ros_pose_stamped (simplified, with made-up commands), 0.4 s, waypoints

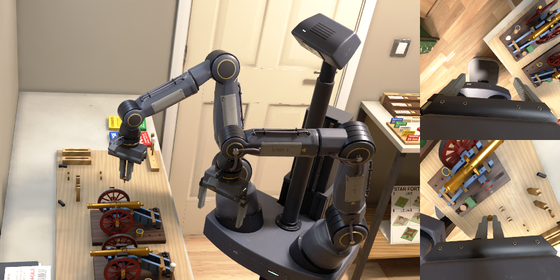R 281 -459 134, 1 0 -100, 23 -97 0, 10. L 372 -65 251, 0 0 -100, 0 -100 0, 110. Base. Camera 1512 482 1208, -76 -41 -50, -54 83 14
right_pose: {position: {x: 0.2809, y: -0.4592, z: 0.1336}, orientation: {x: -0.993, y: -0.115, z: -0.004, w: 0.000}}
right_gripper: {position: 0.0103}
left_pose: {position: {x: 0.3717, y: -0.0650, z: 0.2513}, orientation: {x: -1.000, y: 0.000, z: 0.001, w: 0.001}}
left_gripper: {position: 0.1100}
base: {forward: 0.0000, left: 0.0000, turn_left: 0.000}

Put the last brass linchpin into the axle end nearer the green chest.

right_pose: {position: {x: 0.3171, y: -0.4570, z: 0.1300}, orientation: {x: -0.965, y: -0.261, z: -0.002, w: -0.001}}
right_gripper: {position: 0.0003}
left_pose: {position: {x: 0.3716, y: -0.0649, z: 0.2513}, orientation: {x: -1.000, y: 0.000, z: 0.001, w: 0.001}}
